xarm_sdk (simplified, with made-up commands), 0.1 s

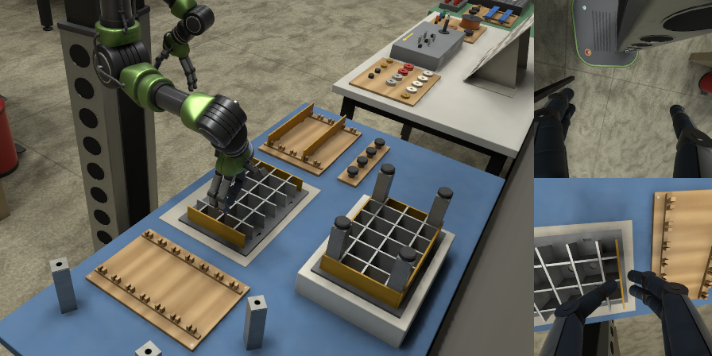R 395 -315 115, -6 -10 -99, -19 -98 11, 14, tips 0 -16 146, 12 15 147, -12 15 146. L -49 223 78, -10 0 -99, -99 5 10, 126, tips 0 75 145, 12 -74 147, -12 -74 147. Base. Camera 727 -1098 822, -24 77 -60, 93 36 9
right.set_servo_cartesian([395.2, -314.9, 115.1, 173.5, 2.0, -11.2])
right.set_gripper_position(95)
right.move_thumb(0.0, -16.2, 145.8)
right.move_index(11.5, 14.8, 146.5)
right.move_middle(-11.5, 15.2, 146.5)
left.set_servo_cartesian([-48.9, 223.3, 77.9, 174.1, -0.2, -93.1])
left.set_gripper_position(850)
left.move_thumb(0.0, 75.2, 145.4)
left.move_index(11.5, -74.1, 146.5)
left.move_middle(-11.5, -74.1, 146.5)
base.move(0.0, 0.0, 0.0)

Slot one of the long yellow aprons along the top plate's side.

right.set_servo_cartesian([398.8, -311.4, 114.9, 173.8, 1.4, -11.2])
right.set_gripper_position(94)
right.move_thumb(0.0, -16.1, 145.9)
right.move_index(11.5, 14.1, 146.5)
right.move_middle(-11.5, 15.9, 146.3)
left.set_servo_cartesian([-49.0, 223.1, 78.0, 174.1, -0.2, -93.1])
